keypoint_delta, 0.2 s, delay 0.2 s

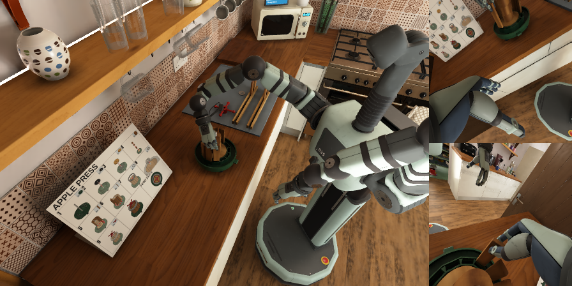R 1 778 664, 34 94 -2, 4 -3 -100, 1, tips 13 29 105, 13 46 106, 6 38 52, -9 36 47. L 271 781 431, 39 92 8, 91 -37 -17, 81, tips 13 10 103, 18 -89 104, 3 -89 105, -11 -90 102. Base. Camera 941, -1 75 66, 100 1 0

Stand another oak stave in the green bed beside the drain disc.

R499508504499500496498500505t501511497i502488496m500500500r500500501 L500500500500500500500500500 B500500500
